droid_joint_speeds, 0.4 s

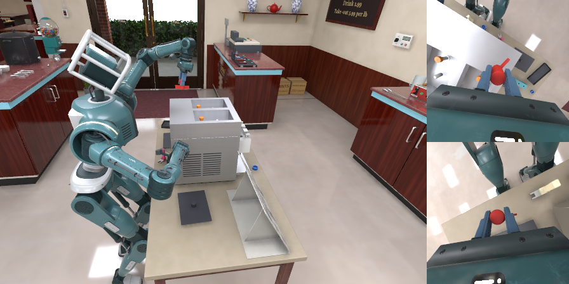R joints 77 38 -96 117 100 -91 -88, 273 -130 152, -45 -6 -89, 18 97 -16, 27. L joints 145 49 -118 86 134 -115 -124, 384 291 512, -20 -7 -98, -31 95 0, 27. Torso joints 364. Base. Camera 374 -1060 944, 13 85 -52, 99 -13 3

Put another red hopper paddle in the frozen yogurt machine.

[0.58, -0.11, 0.22, 0.11, 0.30, -0.12, 1.32, 1.00, 0.01, -0.01, 0.01, -0.03, 0.01, -0.02, 0.00, 1.00, -0.009, 0.000, 0.000, 0.000]
